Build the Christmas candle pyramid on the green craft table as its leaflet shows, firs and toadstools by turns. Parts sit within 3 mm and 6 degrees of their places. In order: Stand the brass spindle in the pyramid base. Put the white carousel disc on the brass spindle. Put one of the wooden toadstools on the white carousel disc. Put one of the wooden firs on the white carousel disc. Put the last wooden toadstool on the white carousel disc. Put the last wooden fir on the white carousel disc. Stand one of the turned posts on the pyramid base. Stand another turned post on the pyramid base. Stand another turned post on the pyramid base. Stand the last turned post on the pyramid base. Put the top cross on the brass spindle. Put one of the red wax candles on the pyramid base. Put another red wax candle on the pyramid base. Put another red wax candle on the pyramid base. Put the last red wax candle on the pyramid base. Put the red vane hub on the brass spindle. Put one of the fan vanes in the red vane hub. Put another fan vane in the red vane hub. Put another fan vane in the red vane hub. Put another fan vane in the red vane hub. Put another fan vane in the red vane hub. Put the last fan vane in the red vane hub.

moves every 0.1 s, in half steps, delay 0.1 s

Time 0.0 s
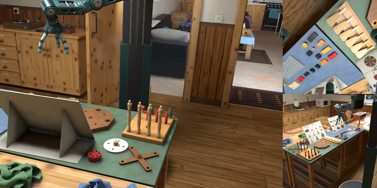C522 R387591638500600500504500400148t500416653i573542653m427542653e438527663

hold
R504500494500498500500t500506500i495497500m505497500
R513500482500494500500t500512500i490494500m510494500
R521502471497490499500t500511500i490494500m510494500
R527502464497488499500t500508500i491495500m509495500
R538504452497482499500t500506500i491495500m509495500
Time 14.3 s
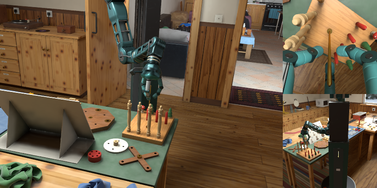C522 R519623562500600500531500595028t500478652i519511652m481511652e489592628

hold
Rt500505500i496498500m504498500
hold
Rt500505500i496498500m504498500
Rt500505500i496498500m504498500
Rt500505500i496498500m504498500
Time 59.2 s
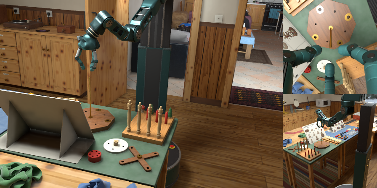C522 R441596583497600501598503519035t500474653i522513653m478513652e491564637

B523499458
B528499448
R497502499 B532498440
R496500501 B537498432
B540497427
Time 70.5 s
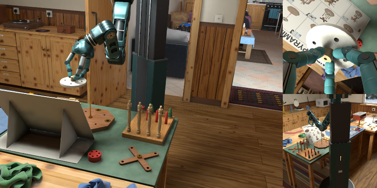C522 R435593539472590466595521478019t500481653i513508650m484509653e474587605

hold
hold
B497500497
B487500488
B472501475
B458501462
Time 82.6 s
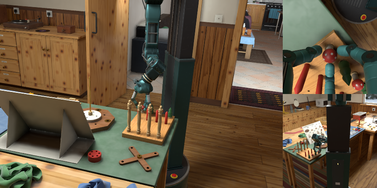C522 R512657604500600500600500504030t500477652i519511652m479512653e523600670

Rt500501499m502499499
Rt500505498i492495497m508496497
Rt500510495i486492493m513492493
Rt500513495i484491491m516491492
Ri485491492
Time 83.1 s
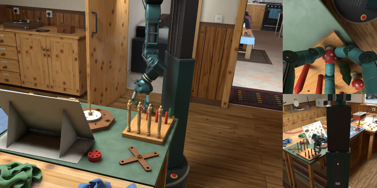C522 R512657604500600500600500504022t500480651i516509651m483510651e523600670

hold
Rt500511495
hold
R500496500
R500480500
R497462499
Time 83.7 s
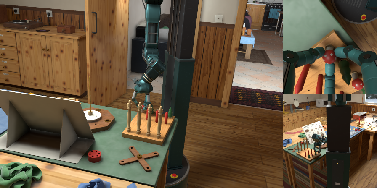C522 R512656604500600500600500504022t500480652i516509651m483510651e523600670

R481450490502494499500
R462446478502488499500
R441446462504478499500
R426450444506472498500
R421462427506468498500
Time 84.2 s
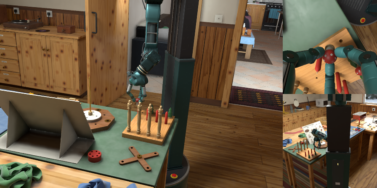C522 R501642597502600502598498518022t500480652i516509651m483510651e521599662

R424476417504468499500
R429490411504470499500
R428500410502470499500
R423506413501472497500
R417508420501474497500
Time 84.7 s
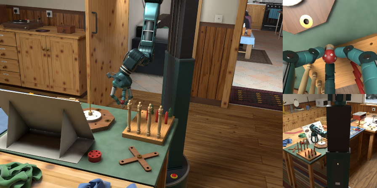C522 R481640574503600507590494544022t500480652i516509651m483510651e512591641

R410510431501476497500
R404512442501476497500
R397512459501478497500
R396510479501480497500
R407510507501484497500
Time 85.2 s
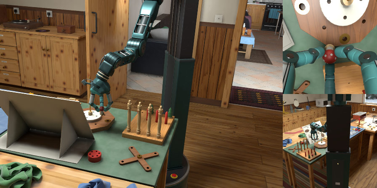C522 R456642562504599511579490561022t500480652i516509651m483510651e496577625

R419510530502488499500
R438516546502492499500
R457520550502494499500
R479528536
R493530515
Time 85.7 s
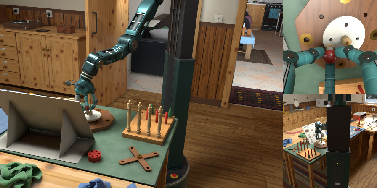C522 R441647571504599513574488566022t500480652i516509651m483510651e488577629

R499520503
Rt500512495i486492493m514491493
hold
hold
hold
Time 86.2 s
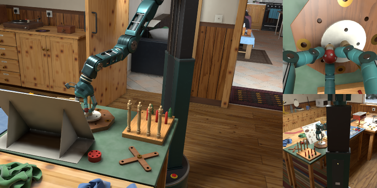C522 R441649572504599513574488566022t500481652i516509651m483510652e488576629

R500504500
R500510500501500497500
R498510501
R498506501499500498500
R500506500
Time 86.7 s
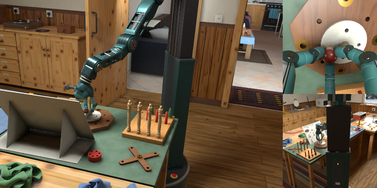C522 R440651572506599514574487566022t500481652i516509652m483510652e487575628

R500506500
R502508499
R503510501
hold
hold
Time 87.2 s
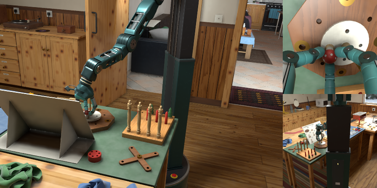C522 R441653572506599513574487566022t500481652i516509652m483510652e487575628

hold
Rt500506498i493496497m507495497
R502500499t500499500i499500500m501500500
Ri501500500m499500500
Rt500499500i501501500m499501500
Rt500498499i502501499m498501499
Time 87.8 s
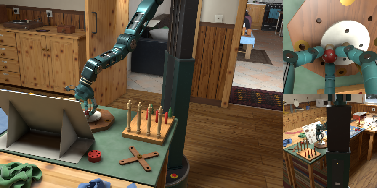C522 R441653572506599513574487566026t500479652i518510652m481511652e487575628

Rt500497500i502501500
Rt500495500i505503500m496502500
hold
hold
hold
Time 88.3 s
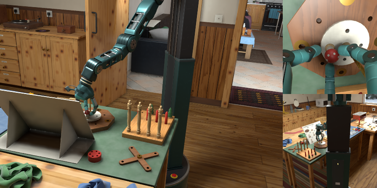C522 R441653572506599513574487566036t500473652i523513652m478513652e487575628

hold
Ri501500501m499501501
R498498501
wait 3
R499480496t500499500i498499499m502499499
R498460490t500503499i494496497m506496497
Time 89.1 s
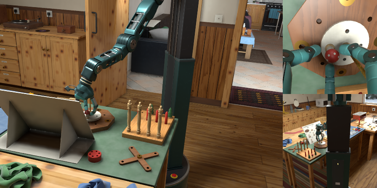C522 R441652572506599513574487566038t500473652i524514653m476514653e487575628

R498450484t500501501i498499500m502499500
R501454480t500501500i498499500m502499500
R513464467498502501500t500506498i492496497m508496497
R530478455496502501500t500501500i499500500m501500500
R552488455496504501500t500505499i495497498m505497498
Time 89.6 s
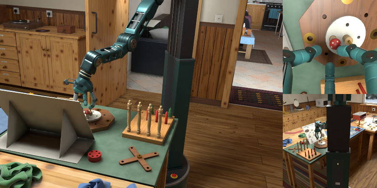C522 R442641566505599512574488566024t500477651i517510650m483510650e488573625

R570494470497506503500t500498501i505503502m495503502
R590496494497510503500t500498501
R602494517497514503500
R608492537496518501500i502501501
R607494547496518501500
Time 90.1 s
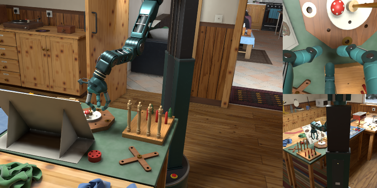C522 R463639562503600508580492559032t500476652i521512652m479512652e503584631

R604496555499518503500
R601496558499520503500
R600496561498520501500
R598498564498520501500
R597502566498520501500
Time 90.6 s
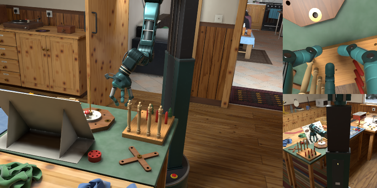C522 R490638577502600504589496545032t500476652i521512653m479512652e517595647

R596504569500522500500
R595506567500522500500
R594510563498520501500
R590518558498518501500
R577524552498516501500
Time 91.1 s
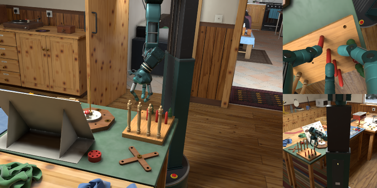C522 R515639594501600501596499528032t500476652i521512653m479512652e524599662

R552530536500512500500
R528530517500506500500
R510520505
R503508501
hold
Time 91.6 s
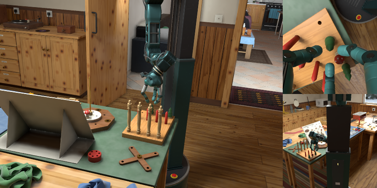C522 R525645600500600500598500521032t500476652i521512653m479512652e525600666

hold
R500520500
R498540501
R498546501
R498538501
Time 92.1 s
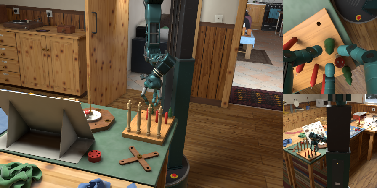C522 R525651600500600500598500521032t500476652i521512653m479512652e525600667

R501522502
R501508502
hold
hold
Rt500505500i495497500m504498500
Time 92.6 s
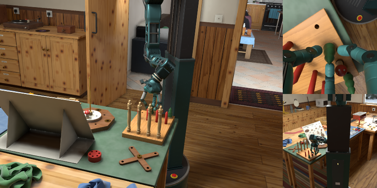C522 R525655600500600500598500521032t500476652i521512653m479512652e525600667

Rt500511500i491495500m509495500
Rt500502499i496498498m503498499
Rt500507497i490494495m510494496
Rt500503500i497498500m503498500
Rt500502501i499500502
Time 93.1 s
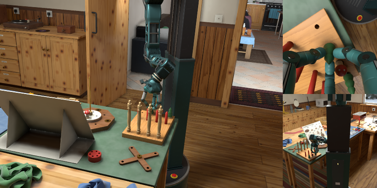C522 R525655600500600500598500521014t500484651i512507651m487508651e525600668

Rt500501499i498499499m502499499
Rt500507495i490494493m510494493
Rt500509494i487492491m513492491
Rt500508496i489493493m512493493
hold
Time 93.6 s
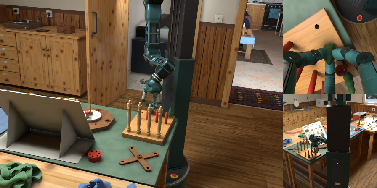C522 R525655600500600500598500521011t500485650i511506650m488507650e525600668

Rt500508496i489493493
Rm512493493
Ri488493492
Rt500509496
R500490500i487492492m513493492
R500474500
R491464499
R477466500501502497500
R452474503
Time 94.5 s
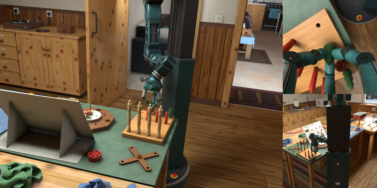C522 R523649600500600500598500521011t500485650i511506650m488507650e524600667

R425482505499504498500
R406486505499504496500
R395490505499506496500
R391492504499506498500
R390494503499506498500
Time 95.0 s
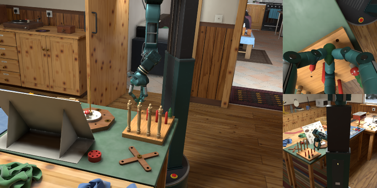C522 R502645601504600499599496517011t500485650i511506650m488507650e521600669

R390494503499506498500
R390494503499506498500
R390494503499506498500
R389494501499506498500
R389496501499506498500
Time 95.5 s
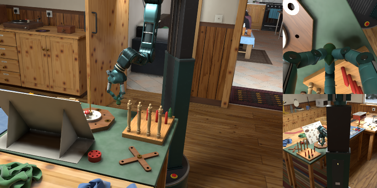C522 R473644602508600499599493511011t500485650i511506650m488507650e513599662

R390496503500506500500
R389496501500506500500
R390496496499506498500
R399496486499506498500
R412496475497504499500
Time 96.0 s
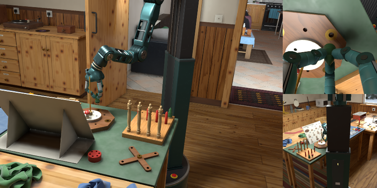C522 R444643602510599498599490506011t500485650i511506650m488507650e497593652

R435496462499504498500
R461494446499502496500
R486498439499502496500
R501506440
R509516454497500499500i486492491
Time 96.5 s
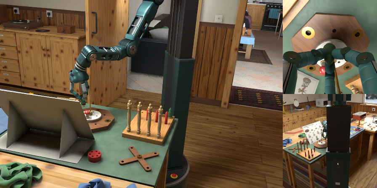C522 R432643590514599497599486504011t500485650i511506650m488507650e486583640

R505524474
R502522493
R500512500
hold
hold
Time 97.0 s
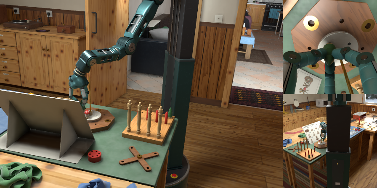C522 R433647585514599496599486504011t500485650i511506650m488507650e486581638

hold
R500502500
R500504500
R500506500
R500506500
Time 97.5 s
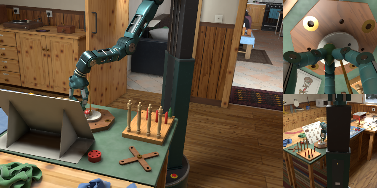C522 R433648585514599496599486504011t500485650i511506650m488507650e486581638

R500506500
R500506500
R500508500
R502508499
R502508499501500502500
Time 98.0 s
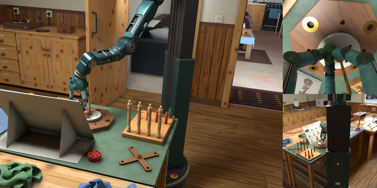C522 R433650585514599496599486504011t500485650i511506650m488507650e486581637

hold
hold
hold
hold
hold
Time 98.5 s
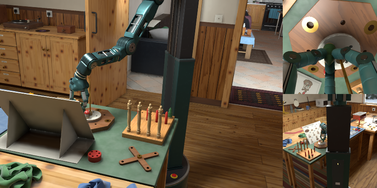C522 R433650585513599496599487504011t500485650i511506650m488507650e486581637

Rt500505498i493495496m507496497
Rt500501500i499500500m501500500
Rt500499500i501500500m499500500
Rt500498500i501501500m499501500
Rt500498499i502501499m498501499
hold
Rt500499500
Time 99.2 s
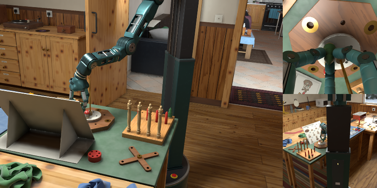C522 R433650585513599496599487504017t500483650i514508650m486508650e486581637

Rt500498501i503502501m497502501
Rt500497502i504502502m496502502
R501498502t500497501i504502502
Rt500497501m498501501
Ri502501501m498501501
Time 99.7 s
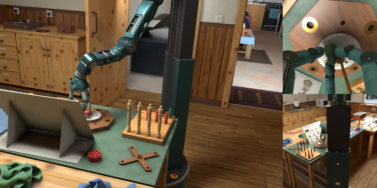C522 R434650585513599496599487504025t500479652i518510652m482510652e486581637

hold
hold
hold
hold
R496480500t500494500i505503500m495503500
R490460502t500493500i507504500m494504500
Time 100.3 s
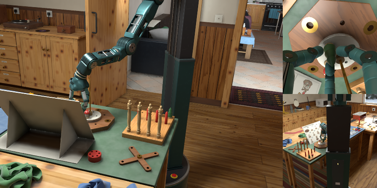C522 R434650585513599496599487504028t500478652i519511652m481511652e486581637

R486448503
R488450507
R487460518
R489474534502502499500
R497486555501502502500
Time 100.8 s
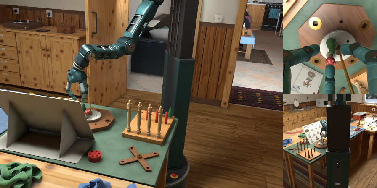C522 R430638588513599496599487504042t500471652i526515652m475515652e485582640

R509494569501502504500
R527500567501500504500
R547502551501498504500
R572506533501496504500
R592506519503496503500
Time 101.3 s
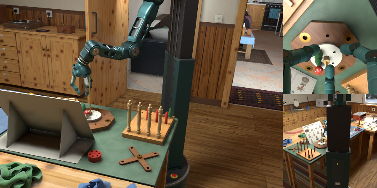C522 R437637603510599497599491504042t500471652i526515652m475515652e496592652

R605506506503496501500
R608506498501494502500
R609506496501494502500
R610506493501494502500
R610506491501494502500
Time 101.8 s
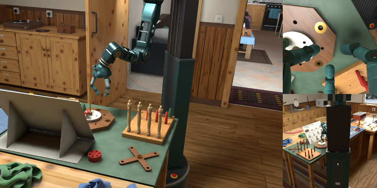C522 R464639603506600498599494508042t500471652i526515652m475515652e512598661

R609508489500494500500
R609508489500494500500
R608508492501496502500
R608508492501496502500
R610510491502494499500
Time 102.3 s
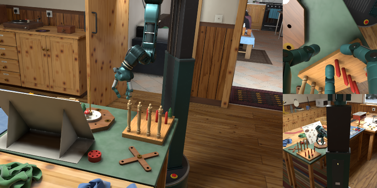C522 R493640601503600498599497513042t500471652i526515652m475515652e520600667

R609510489502494499500
R609512489501494502500
R610512487501494502500
R608514485503494501500
R597518485501496502500
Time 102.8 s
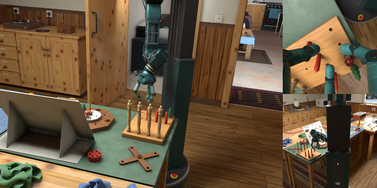C522 R521643598501600499598499518042t500471652i526515652m475515652e525599664

R583522488501496502500
R555526492
R528526494501498497500
R508518499
hold
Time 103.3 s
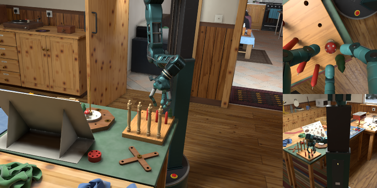C522 R537649596499600500598500521042t500471652i526515652m475515652e529598660

R500500500
hold
R502502499
R500516500
R500530500
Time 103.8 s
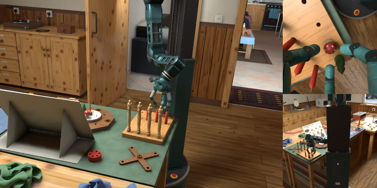C522 R537651596500600500598500521042t500471652i526515652m475515652e529598660

R500536500
R500532500498500501500
R500518500
hold
hold
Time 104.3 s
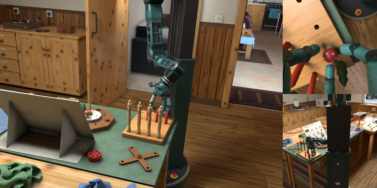C522 R537657596500600500598500521042t500471652i526515652m475515652e529598660

Rt500502500i498499500m502499500
Rt500504500i493496500m504498500
Rt500504500i496498500m504498500
Rt500504500i496498500m504498500
Rt500504500i496498500m504497500
Rt500504500m504498500
Rt500502500i497498499m503498499
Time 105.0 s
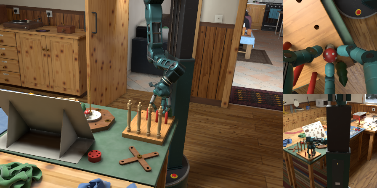C522 R537657596500600500598500521028t500478652i519511653m480511653e529598660

Rt500506498i492495496m508495496
Rt500509496i488493494m512493494
Ri489494495m510494495
Rt500509496
Ri489494495m510494496
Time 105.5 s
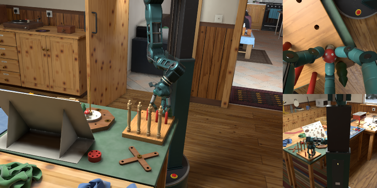C522 R537657596500600500598500521023t500480652i517510652m483510651e529598660

Rm511494495
hold
Rt500509496i488493494
R500498500t500510496m511493494
R500482500m512493494
R498464501i487492494
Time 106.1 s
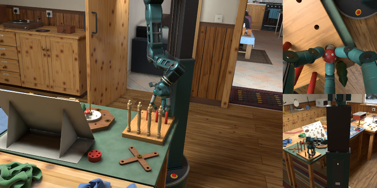C522 R537657596500600500598500521022t500480652i517510652m484510652e529598660

R484458504
R466462506498502501500t500511495i487492493m513492493
R437464509496504501500
R414466509496504501500i486491492
R399470510496504501500
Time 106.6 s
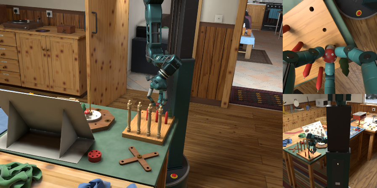C522 R528646597499600498598501519022t500480652i517510652m484509652e526599665

R396474507494506502500i486491492m514492492
R393480504494506502500i486491492
R391484500494506502500
R392486496494506502500
R390488492495508504500
